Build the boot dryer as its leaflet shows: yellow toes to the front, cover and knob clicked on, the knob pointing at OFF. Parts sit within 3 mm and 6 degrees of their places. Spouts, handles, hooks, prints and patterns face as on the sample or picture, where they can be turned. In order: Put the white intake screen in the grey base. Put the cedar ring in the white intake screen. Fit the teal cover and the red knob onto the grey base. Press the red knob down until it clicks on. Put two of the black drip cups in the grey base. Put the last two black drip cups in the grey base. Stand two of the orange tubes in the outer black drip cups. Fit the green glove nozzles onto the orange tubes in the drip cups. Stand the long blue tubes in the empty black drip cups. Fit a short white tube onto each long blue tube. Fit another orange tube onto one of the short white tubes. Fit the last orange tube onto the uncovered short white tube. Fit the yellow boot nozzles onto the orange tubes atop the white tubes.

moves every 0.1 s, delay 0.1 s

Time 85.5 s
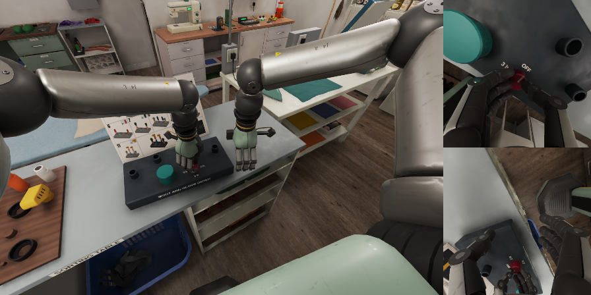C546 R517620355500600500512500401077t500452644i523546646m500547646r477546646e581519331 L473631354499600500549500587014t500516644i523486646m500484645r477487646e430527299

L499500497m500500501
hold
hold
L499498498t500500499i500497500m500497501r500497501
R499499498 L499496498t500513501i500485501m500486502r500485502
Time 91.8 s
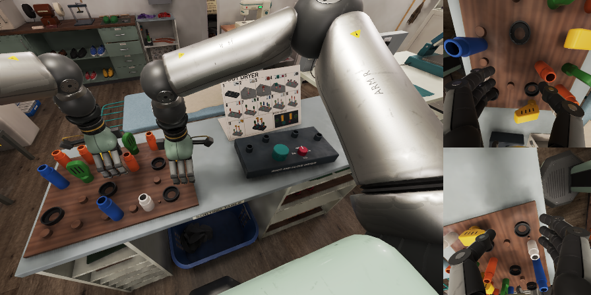C546 R468616337500600500512500401077t500452644i523546646m500547646r477546646e536517333 L412616343500600500468500595075t500547645i523454647m500454646r477454646e387521276

R472523490 L472519490
R473523490 L468521488
R480518492 L471519489500501500500
R487511494 L477515490
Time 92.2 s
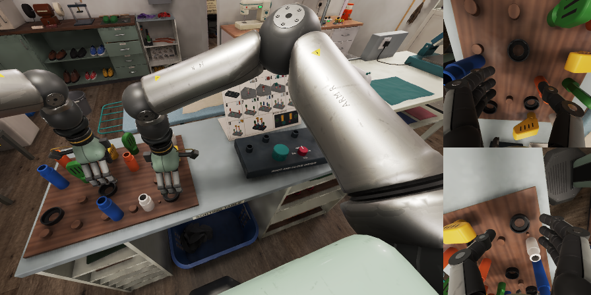C546 R457626333501600500512500401077t500452644i523546646m500547646r477546646e524524332 L400624339500600500468500595075t500547645i523454647m500454646r477454646e381526271

R495504497501501501500 L485511493
L491506496
L496503498
L499500499
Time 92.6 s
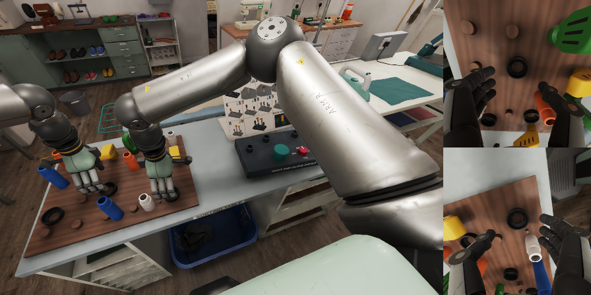C546 R454628332500600501511501401077t500452644i523546646m500547646r477546646e523525332 L393629337500600500469500595075t500547645i523454647m500454646r477454646e378528269

R501500499
hold
hold
hold
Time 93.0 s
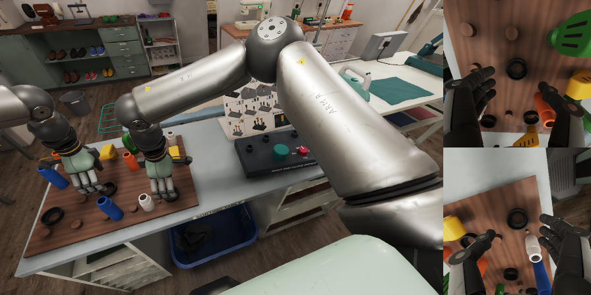C546 R454628332500600501511501401077t500452644i523546646m500547646r477546646e523525332 L393629337500600500469500595075t500547645i523454647m500454646r477454646e378528269

R500507498 L501507498
R498516498 L500517498
R497524498 L499524498
R498527498e489516500 L499525499e498521505
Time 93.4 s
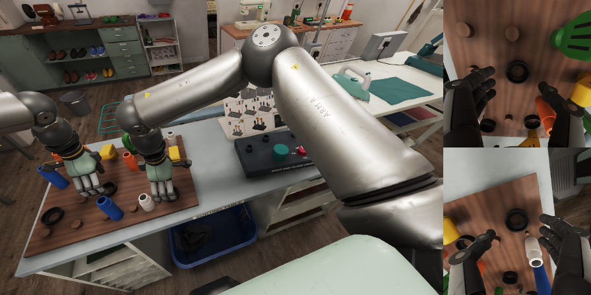C546 R452634332500600501511501401077t500452644i523546646m500547646r477546646e520530332 L392635337500600500469500595075t500547645i523454647m500454646r477454646e378531270

R500525498499500500500 L500524499
R500520498 L501520498
R501515499 L502514499
R502510499 L502509499
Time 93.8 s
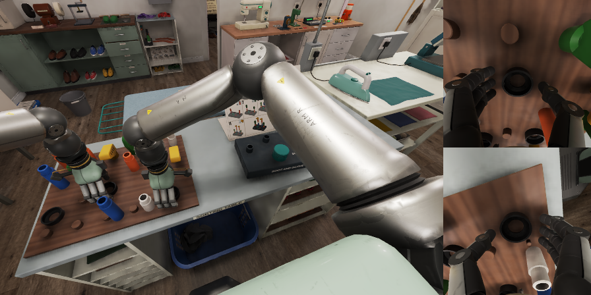C546 R452644331500600499511499401077t500452644i523546646m500547646r477546646e518535332 L392645336500600500469500595075t500547645i523454647m500454646r477454646e377538271

R502504499 L501504499
R501501499 L501501499
hold
hold
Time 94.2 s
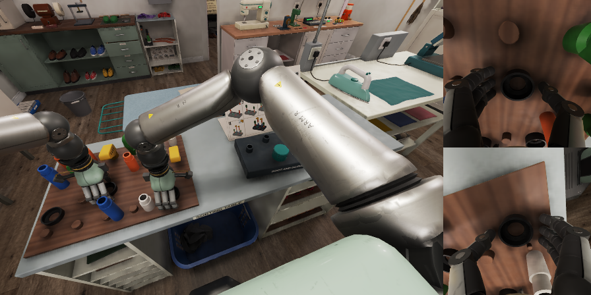C546 R452645331500600500511500401077t500452644i523546646m500547646r477546646e518536332 L392646336500600500469500595075t500547645i523454647m500454646r477454646e377539272

hold
R502499500t500503500i500496500m500496500r500496500 L502499500t500497500i500504500m500504500r500504500
R502499501t500507500i500492500m500492500r500493500 L503499501t500493500i500507500m500507500r500507500
Rt500510500i500489500m500490500r500490500 Lt500490500i500510500m500510500r500510500
Rt500512500i500489500m500489500r500489500 Lt500489500i500511500m500511500r500511500
Rt500512500i500488500m500488500r500488500 Lt500489500i500512500m500512500r500512500
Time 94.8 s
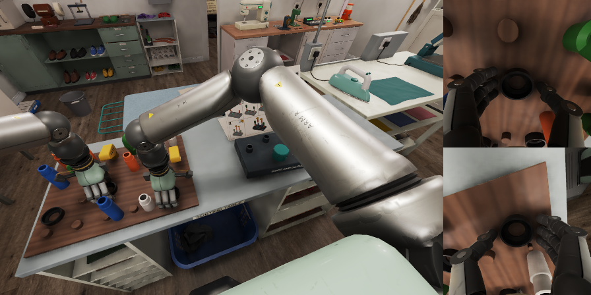C546 R452645332500600500511500401062t500459644i523538646m500539646r477539646e518536333 L393646337500600500469500595061t500541645i523462647m500462646r477462646e378539272

Rt500512500i500489500m500488500r500488500 Li500511500m500507500r500511500
Rt500501500i500501500m500499500r500501500 Lt500497499i500499500m500502500r500499500
Rt500504499i500502500m500496499r500502500 Lt500493498i500498499m500504499r500498499
Rt500509498i500500499m500494498r500501499 Lt500490497i500499499m500507498r500499499
